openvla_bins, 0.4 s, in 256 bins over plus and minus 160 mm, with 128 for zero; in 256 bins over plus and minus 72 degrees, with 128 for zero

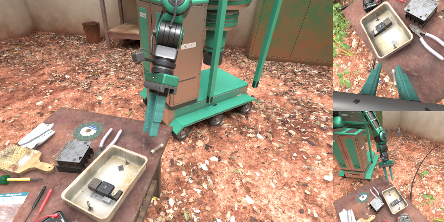R -48 56 590, -21 97 13, -44 -21 87, 36. Camera 477, 0 -82 -57

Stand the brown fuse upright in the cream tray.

144 140 149 138 94 143 72
